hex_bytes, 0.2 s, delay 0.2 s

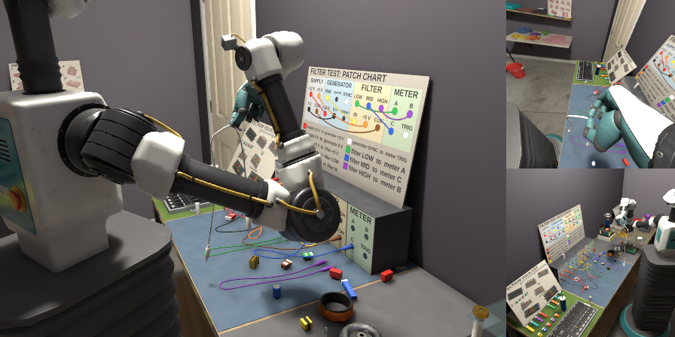R -55 190 868, -45 89 -4, -8 0 100, 0, tips 18 36 106, 20 49 107, 7 44 67, -10 42 60, -22 40 55. Base. Camera 637, -1 32 95, 100 3 0

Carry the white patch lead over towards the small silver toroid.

7F57B37F77F28027F9FFF800800800800800800800800800800800800800800800849896837
